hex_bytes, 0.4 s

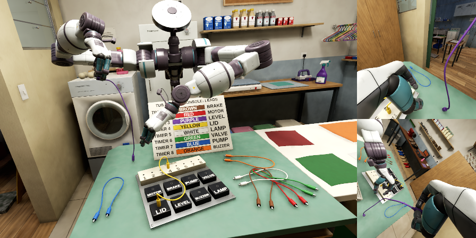R -335 110 808, -24 96 -16, 59 1 -81, 0, tips 24 45 133, 27 72 135, 9 56 81. L -169 386 783, -46 87 18, 38 1 93, 17, tips 22 -32 153, 23 -84 155, 9 -54 93. Base. Camera 536, -2 35 94, 100 7 0

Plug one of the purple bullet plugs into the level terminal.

800800800800800800FF6800800800800800800800800800800800800800800800DC2800800800800800800800800800800800800
